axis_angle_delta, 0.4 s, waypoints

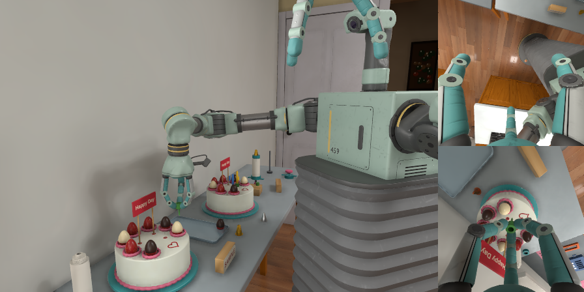R 545 -170 206, 2 -6 -100, 34 94 -4, 13, tips 0 -14 147, 12 7 146, -13 8 147. L 382 246 582, 0 0 -100, 0 -100 0, 142, tips 0 82 147, 71 -41 147, -71 -41 147. Base. Camera 667 632 522, -29 -94 -18, -95 30 -2

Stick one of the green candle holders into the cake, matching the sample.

right position: 7.8 2.9 -2.5; rotation: 0.06 -0.03 1.00 6.4; gripper: 0.0; thumb: -0.1 1.4 -0.7; index: -1.4 -0.9 -0.9; middle: 1.7 -1.0 -1.1
left position: 0.0 0.0 0.0; rotation: 0.98 -0.02 -0.20 0.1
base: 0.0 0.0 0.0
